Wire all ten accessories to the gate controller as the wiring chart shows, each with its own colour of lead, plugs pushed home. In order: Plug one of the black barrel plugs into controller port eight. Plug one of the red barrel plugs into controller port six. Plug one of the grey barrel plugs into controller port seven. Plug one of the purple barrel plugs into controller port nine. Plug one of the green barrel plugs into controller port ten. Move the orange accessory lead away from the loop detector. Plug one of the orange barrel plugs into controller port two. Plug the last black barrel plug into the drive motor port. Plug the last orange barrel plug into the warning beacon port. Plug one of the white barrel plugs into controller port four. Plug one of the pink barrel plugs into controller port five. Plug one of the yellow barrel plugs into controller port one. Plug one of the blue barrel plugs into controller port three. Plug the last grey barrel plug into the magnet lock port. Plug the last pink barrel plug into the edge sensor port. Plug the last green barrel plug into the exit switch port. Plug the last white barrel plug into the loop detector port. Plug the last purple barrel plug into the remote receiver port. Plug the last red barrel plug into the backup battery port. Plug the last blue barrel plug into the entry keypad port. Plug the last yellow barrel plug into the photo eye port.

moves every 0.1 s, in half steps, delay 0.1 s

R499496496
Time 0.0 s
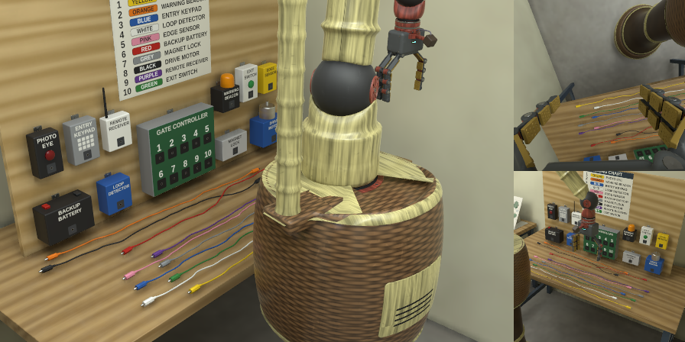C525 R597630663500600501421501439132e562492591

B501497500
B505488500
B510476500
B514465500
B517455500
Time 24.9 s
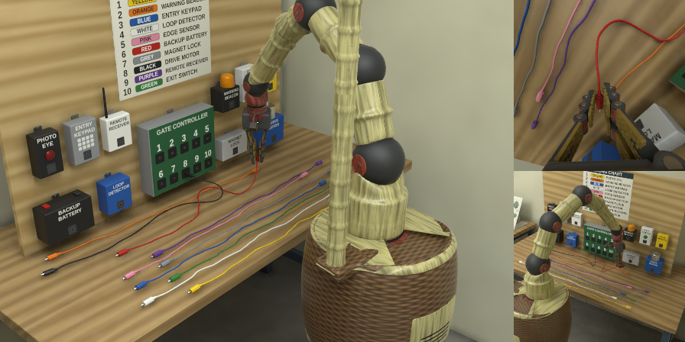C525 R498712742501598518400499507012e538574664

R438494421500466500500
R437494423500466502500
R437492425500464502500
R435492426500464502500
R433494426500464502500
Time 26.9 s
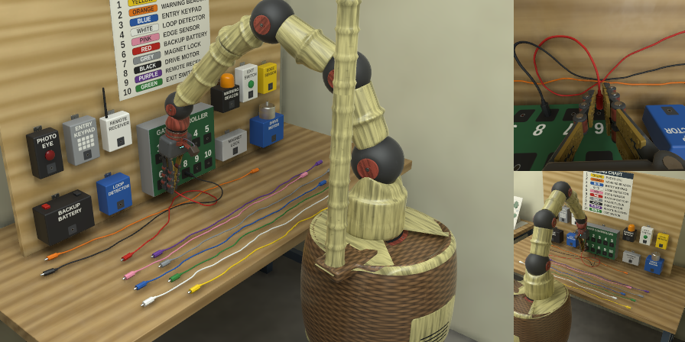C525 R432712692484598513436500424012e511575641

hold
hold
R505496503
hold
Re491498506
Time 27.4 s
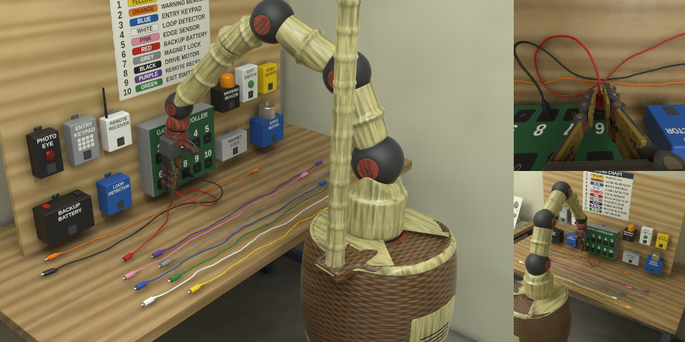C525 R432712693484598513436500424012e511575641

hold
hold
hold
R502496500
R500498502
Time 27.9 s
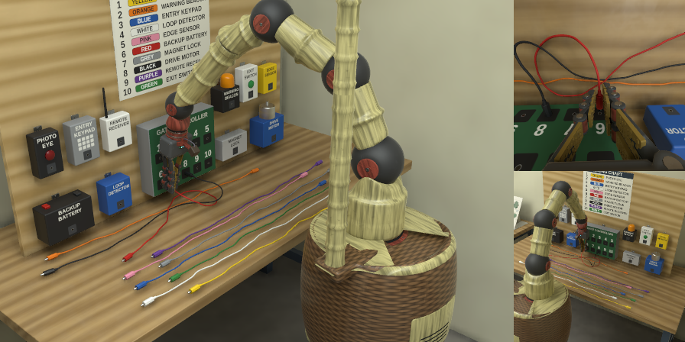C525 R432713693484598513436500424012e510575641

R497498505
R495498507
R495498507
R495496505
R493494507502500502500
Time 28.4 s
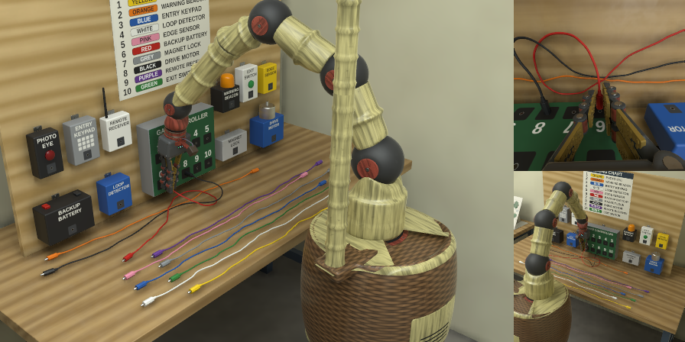C525 R431713694484598513435500424012e509576642

R491492508
R491492510
R489490510
R488490512
R486490514
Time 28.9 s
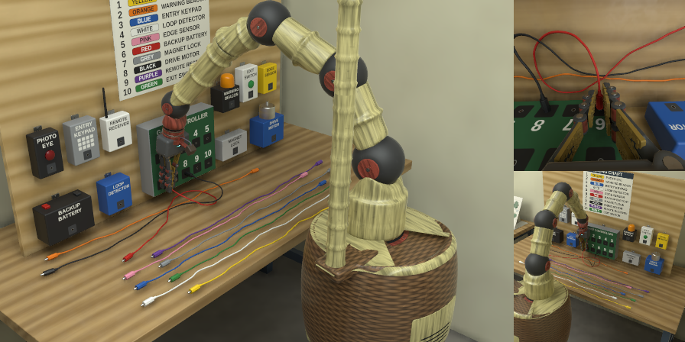C525 R430713695485598513435500424012e508577643

R482490515
R489492510
hold
R493494507
R497494505
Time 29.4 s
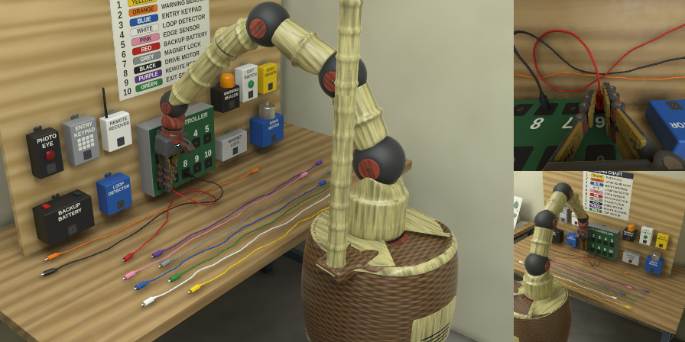C525 R429713695486598512435500424012e507578643

R498494502
R502496500
hold
R502494500
hold
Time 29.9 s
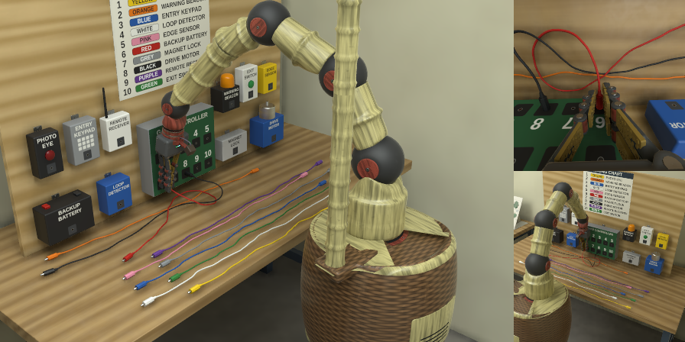C525 R429713695484598513435500424012e508577643

hold
R504494497
R506494497
hold
hold
R504496499
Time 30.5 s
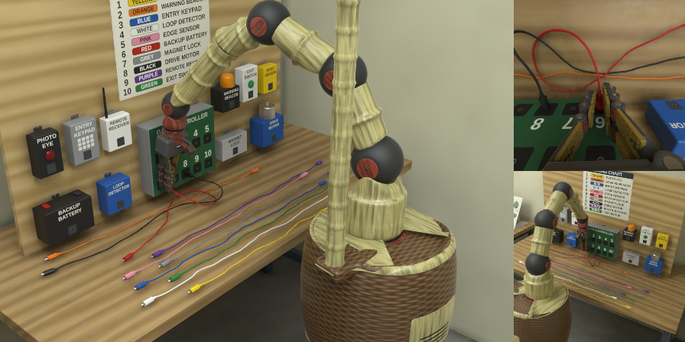C525 R429713695484598514435500424012e509577642

hold
hold
hold
R502496500
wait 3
R502496500500500500510
hold
hold
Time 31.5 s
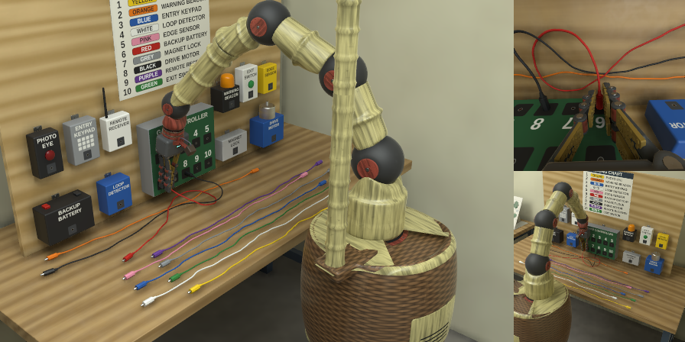C525 R429713695484598514435500424012e509577643

hold
hold
hold
R508494497500498500500
R519480483500492500500
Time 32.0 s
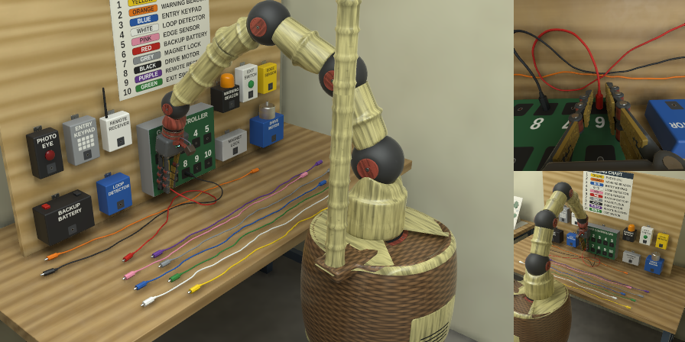C525 R429713695484598514435500424023e508577643

R531466467500486500500
R533460456500476500500
R531466452500468500500
R522476448498464498500
R515484443497464496500
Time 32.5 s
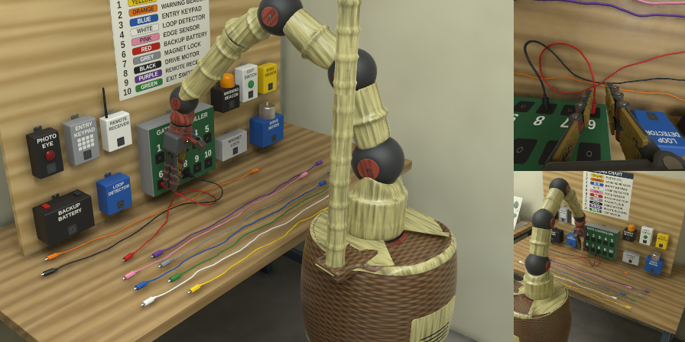C525 R436706686482598511450501413023e516569637

R511490441498464498500
R508492438498462498500
R506492438500464498500
R504494439500464498500
R504496439498464498500
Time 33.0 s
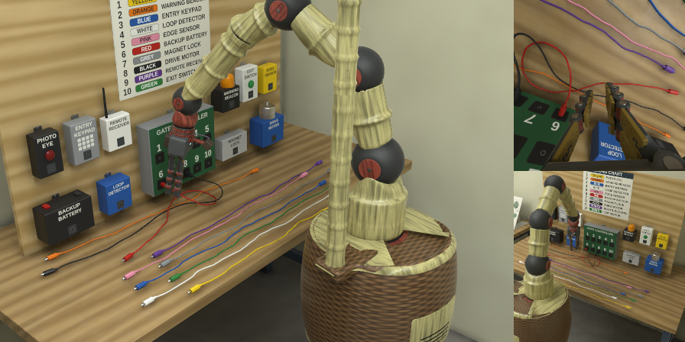C525 R438704670481598504482501402023e519565630

R504496439498464498500
R504496439500464500500
R504496439500464500521
R504496439498464498500
R504496439498464498500
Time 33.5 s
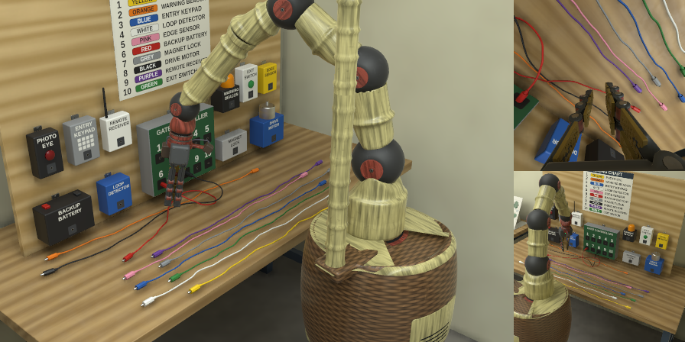C525 R438704653482598499517502401023e520563624

R504496439500464498500
R504496439500464498500
R504494439500464498500
R504496439500464500500
R504496439500464500500
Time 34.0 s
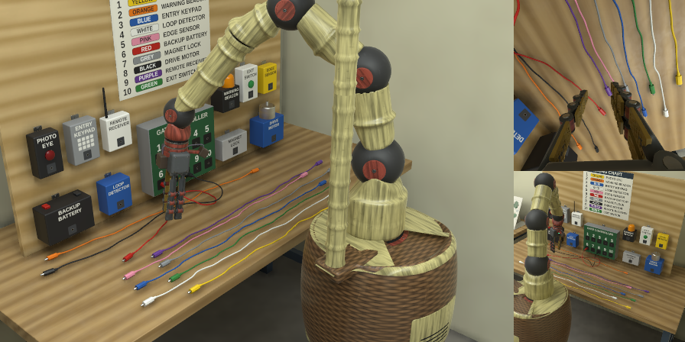C525 R438703636486599493549501413044e520562618

R504498439500464498500
R504506440500468498500
R505514446500476500500
R504522461500486500500
R502524477498494500500
